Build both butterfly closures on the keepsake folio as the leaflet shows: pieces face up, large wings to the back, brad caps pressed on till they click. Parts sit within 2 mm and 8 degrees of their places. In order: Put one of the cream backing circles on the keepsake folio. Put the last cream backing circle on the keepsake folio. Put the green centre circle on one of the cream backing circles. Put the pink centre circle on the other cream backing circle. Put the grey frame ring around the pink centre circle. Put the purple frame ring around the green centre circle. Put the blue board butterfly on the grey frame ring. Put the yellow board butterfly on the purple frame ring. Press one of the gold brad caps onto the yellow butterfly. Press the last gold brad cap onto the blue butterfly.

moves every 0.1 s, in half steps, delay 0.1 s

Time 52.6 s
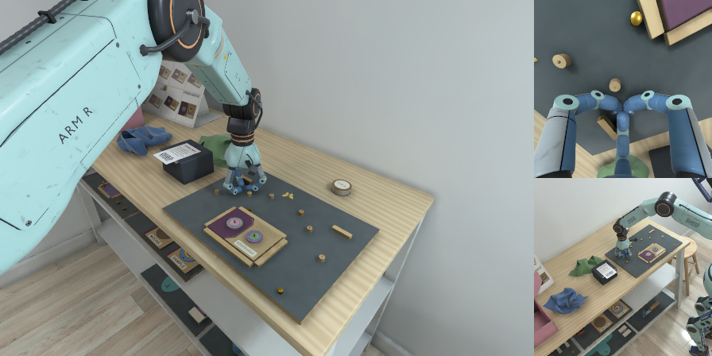C533 R485618417500600500402500517016t500483633i514508633m486508633e463507348

R498454486500512500500
R496460449500538500500
R495476413500566500500
R494490393500582500500
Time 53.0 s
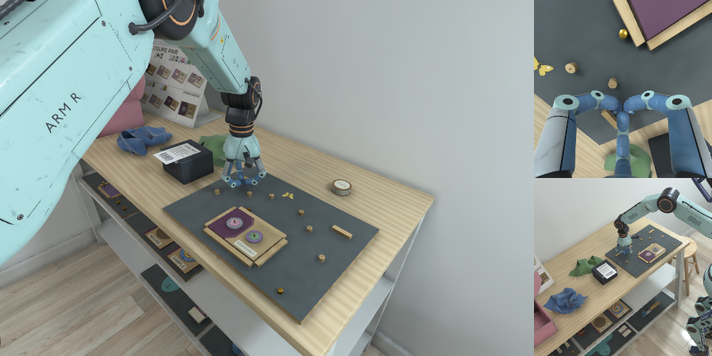C533 R484611410500600501407500537016t500483633i514508633m486508633e462495341

R494496388497584501500
R495498391497582501500
R494500397497580501500
R495508420497562501500
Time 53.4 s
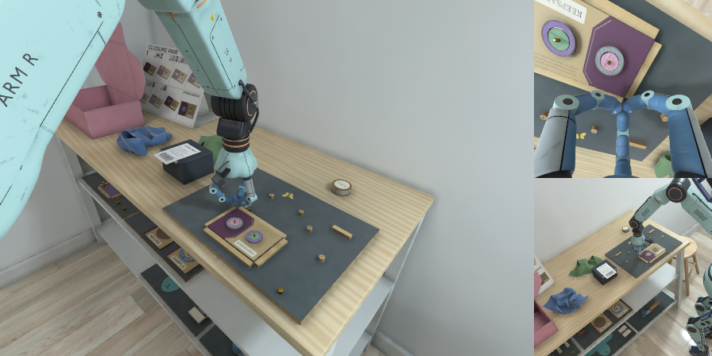C533 R483610386500600501445499584016t500483633i514508633m486508633e462482329

R498512445498542499500
R499510475498520499500
hold
hold
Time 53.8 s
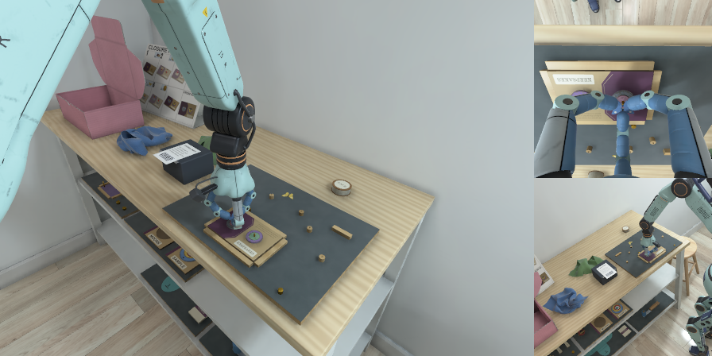C533 R482612376500600500470500595016t500483633i514508633m486508633e462480327

R500500500500500500500
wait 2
R501502503500502500500
R501504503500504500500
R501508503
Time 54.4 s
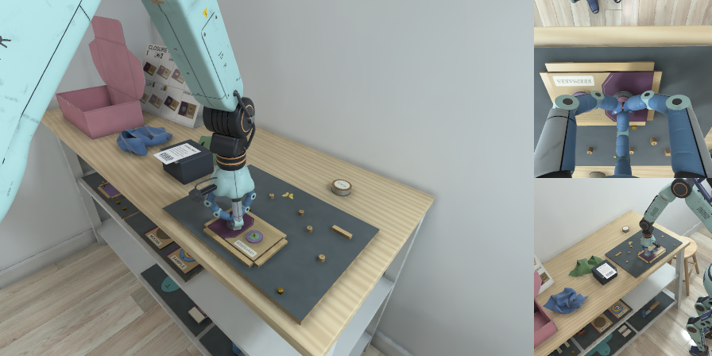C533 R482612376500600500471500596016t500483633i514508633m486508633e462480328

R500510500
R500512500
R500514500
hold
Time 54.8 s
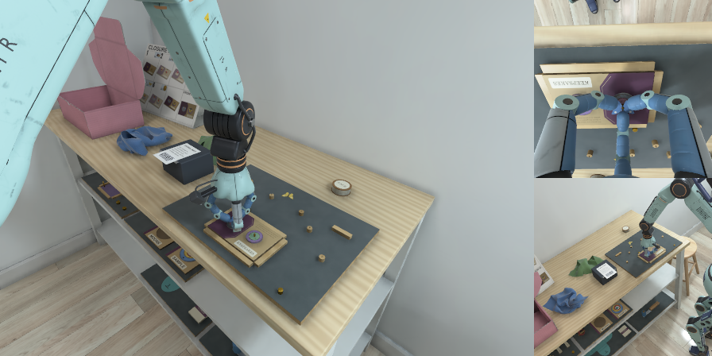C533 R482614377500600500472500596016t500483633i514508633m486508633e462481329

hold
Rt500502499i497499498m503498498
Rt500501499i499500499m501499499
Rt500499500i501501500m499501500
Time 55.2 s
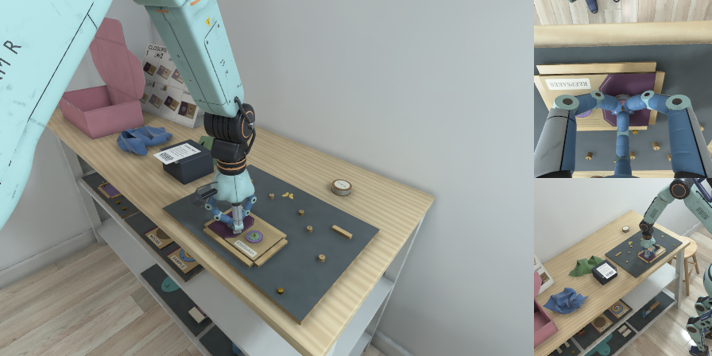C533 R482615377500600500471500596016t500483632i514508633m486508633e462482329

Rt500496500i503502500m497502500
R500496500t500494500i505503500m495503500
R500488500500502500500
R506478505500514500500t500498500
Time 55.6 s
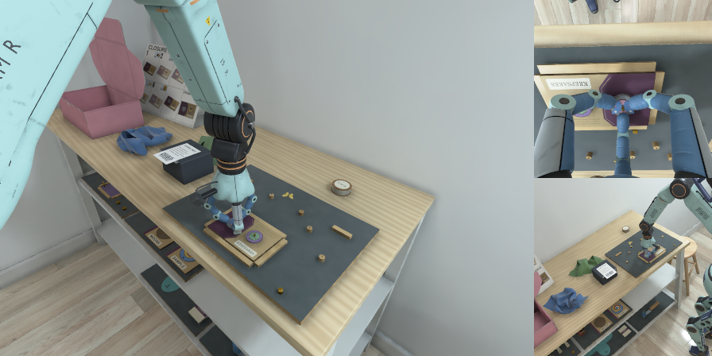C533 R482614377500600500472500596025t500478632i518510632m483510632e462481328

R512474512500528500500m498501500
R524482525500552500500
R533492534500572500500
R537500538500582500500
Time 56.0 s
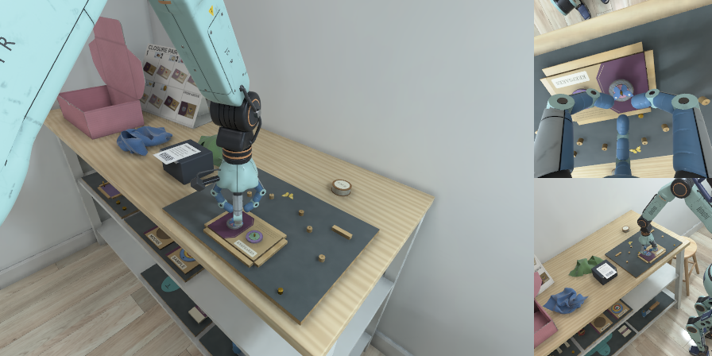C533 R487610381500600500508500600028t500478632i519511632m481511632e464482329

R539502539500582500500
R537500538500582500500
R537500538500584500500
R537500538500584500500
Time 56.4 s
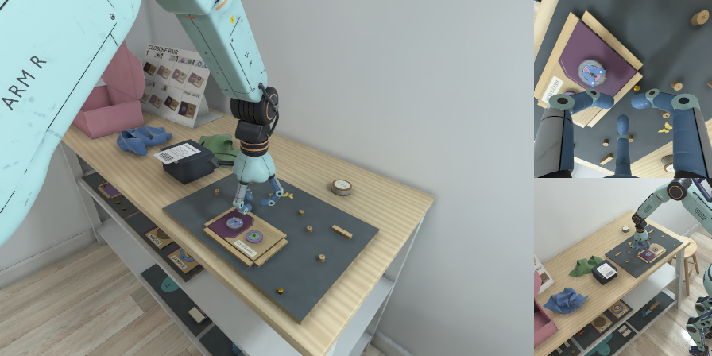C533 R495610390500600500565500576028t500478632i519511632m481511632e468488333

R537500538501582498500
R539500539501584498500
R538502536500584500500
R537500538500584500500
